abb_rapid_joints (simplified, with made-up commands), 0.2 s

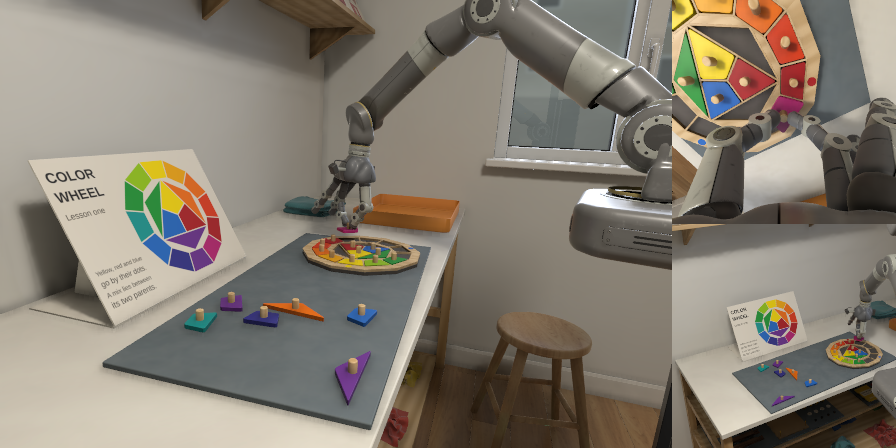R joints 5 47 -6 82 -3 57 -17, 712 -76 84, 7 7 -100, 97 -26 5, 8, tips 0 -17 176, 30 115 166, 0 14 179, -30 105 171. Torso joints 711. Camera 121 934 341, 52 -82 -23, -84 -54 4
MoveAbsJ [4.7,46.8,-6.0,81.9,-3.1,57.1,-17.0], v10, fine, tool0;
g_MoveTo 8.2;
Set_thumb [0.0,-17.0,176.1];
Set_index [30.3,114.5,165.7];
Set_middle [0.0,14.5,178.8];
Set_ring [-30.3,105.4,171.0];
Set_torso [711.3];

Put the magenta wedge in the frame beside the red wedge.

MoveAbsJ [5.3,48.1,-5.9,81.7,-2.8,55.9,-17.2], v80, fine, tool0;
g_MoveTo 0.0;
Set_thumb [0.0,-11.6,174.4];
Set_index [30.3,114.3,166.1];
Set_middle [0.0,5.6,175.4];
Set_ring [-30.3,105.3,171.1];
